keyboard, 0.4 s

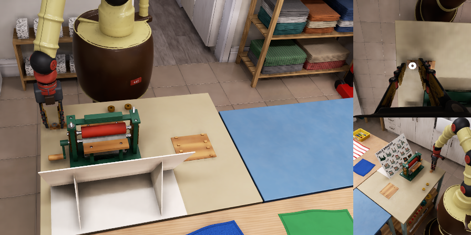R -365 988 994, 0 100 1, 94 0 33, 38. Base. Camera 1017, 7 68 73, 99 -11 0

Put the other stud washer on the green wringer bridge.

> w1 x24
